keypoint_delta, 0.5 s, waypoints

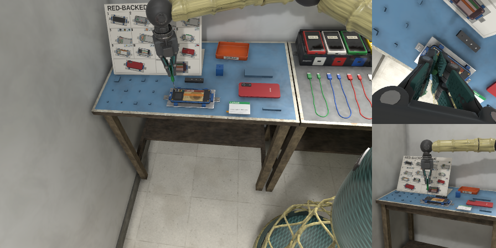R -119 627 728, 0 100 0, 98 0 22, 6. Base. Camera 1585, -8 81 59, 100 9 0

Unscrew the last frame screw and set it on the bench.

R500508501520500486481500513 B500500500
